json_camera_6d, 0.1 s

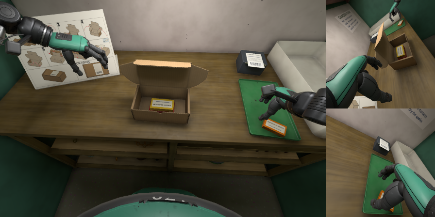R 361 0 521, -3 47 88, 42 -79 44, 64, tips 15 7 124, 24 86 125, 6 86 125, -10 40 66, -22 39 60. L -253 -144 517, 18 52 83, -95 31 0, 80, tips 15 1 125, 24 -94 126, 6 -94 126, -10 -40 66, -21 -39 59. Base. Head 3 50. Camera 540, 0 -58 -82
{"right": {"position": [0.361, 0.000, 0.521], "rotation": [-0.905, -0.390, 0.172, 0.425, -0.793, 0.436], "gripper": 0.064, "thumb": [0.015, 0.007, 0.124], "index": [0.024, 0.086, 0.125], "middle": [0.006, 0.086, 0.125], "ring": [-0.010, 0.040, 0.066], "little": [-0.022, 0.039, 0.060]}, "left": {"position": [-0.253, -0.144, 0.517], "rotation": [0.258, 0.793, -0.551, -0.950, 0.312, 0.004], "gripper": 0.080, "thumb": [0.015, 0.001, 0.125], "index": [0.024, -0.094, 0.126], "middle": [0.006, -0.094, 0.126], "ring": [-0.010, -0.040, 0.066], "little": [-0.021, -0.039, 0.059]}, "base": [0.000, 0.000, 0.000], "head": [0.056, 0.879]}

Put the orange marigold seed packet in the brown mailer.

{"right": {"position": [0.423, 0.019, 0.523], "rotation": [-0.846, -0.480, 0.231, 0.532, -0.740, 0.412], "gripper": 0.064, "thumb": [0.015, 0.007, 0.124], "index": [0.024, 0.086, 0.125], "middle": [0.006, 0.086, 0.125], "ring": [-0.010, 0.040, 0.066], "little": [-0.022, 0.039, 0.059]}, "left": {"position": [-0.254, -0.144, 0.518], "rotation": [0.258, 0.793, -0.551, -0.950, 0.312, 0.003], "gripper": 0.080, "thumb": [0.015, 0.001, 0.125], "index": [0.024, -0.094, 0.125], "middle": [0.006, -0.094, 0.126], "ring": [-0.010, -0.040, 0.066], "little": [-0.021, -0.039, 0.059]}, "base": [0.000, 0.000, 0.000], "head": [0.056, 0.879]}
